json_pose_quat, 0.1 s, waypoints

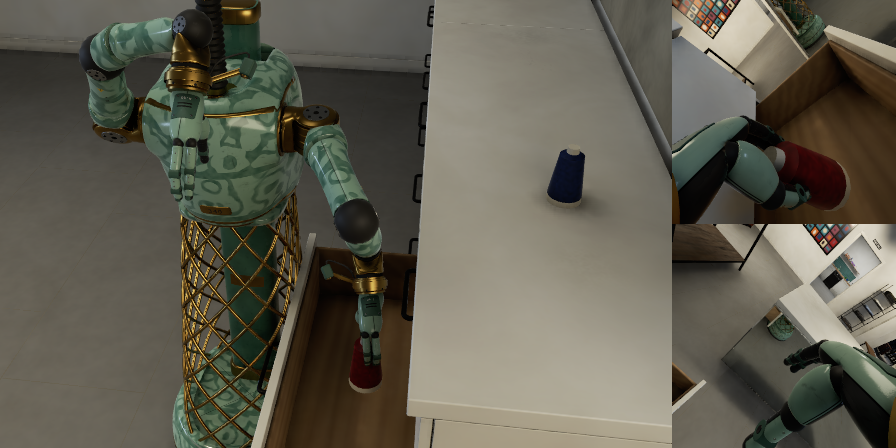R 388 62 1077, 0 0 -100, 100 0 0, 81, tips 13 -10 103, 18 89 104, 3 90 105. L 229 306 611, 0 1 -100, -96 -27 0, 40, tips 13 -13 104, 17 -66 105, 3 -65 105. Camera 1272 376 1631, -81 -10 -57, -13 99 1
{"right": {"position": [0.388, 0.062, 1.077], "rotation": [0.000, -0.707, -0.708, 0.001], "gripper": 0.081, "thumb": [0.013, -0.010, 0.103], "index": [0.018, 0.089, 0.104], "middle": [0.003, 0.090, 0.105]}, "left": {"position": [0.229, 0.306, 0.611], "rotation": [0.002, -0.798, 0.603, 0.002], "gripper": 0.040, "thumb": [0.013, -0.013, 0.104], "index": [0.017, -0.066, 0.105], "middle": [0.003, -0.065, 0.105]}}

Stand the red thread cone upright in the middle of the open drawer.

{"right": {"rotation": [0.000, -0.707, -0.707, 0.001]}, "left": {"position": [0.175, 0.338, 0.519], "rotation": [0.001, -0.879, 0.478, 0.001], "gripper": 0.025, "thumb": [0.014, -0.032, 0.100], "index": [0.017, -0.053, 0.103], "middle": [0.003, -0.058, 0.103]}}
